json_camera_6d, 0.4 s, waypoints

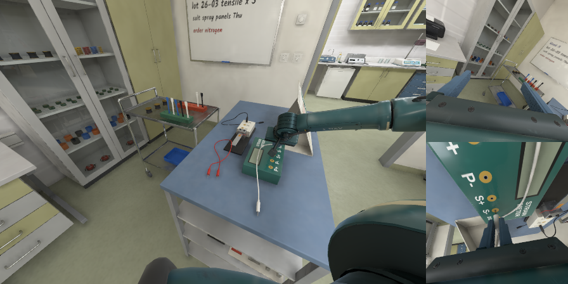R 288 7 640, 25 30 92, -92 -23 33, 11. L -530 168 182, -42 -48 77, 85 -50 15, 110. Base. Head -18 36. Camera 483, 0 -81 -59
{"right": {"position": [0.288, 0.007, 0.640], "rotation": [-0.313, 0.924, -0.218, -0.916, -0.234, 0.325], "gripper": 0.011}, "left": {"position": [-0.530, 0.168, 0.182], "rotation": [-0.311, -0.725, -0.614, 0.854, -0.497, 0.153], "gripper": 0.110}, "base": [0.000, 0.000, 0.000], "head": [-0.316, 0.629]}

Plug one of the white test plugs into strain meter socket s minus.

{"right": {"position": [0.288, 0.016, 0.646], "rotation": [-0.312, 0.925, -0.217, -0.917, -0.233, 0.325], "gripper": 0.000}, "left": {"position": [-0.530, 0.168, 0.182], "rotation": [-0.311, -0.725, -0.614, 0.854, -0.497, 0.153], "gripper": 0.110}, "base": [0.000, 0.000, 0.000], "head": [-0.317, 0.629]}
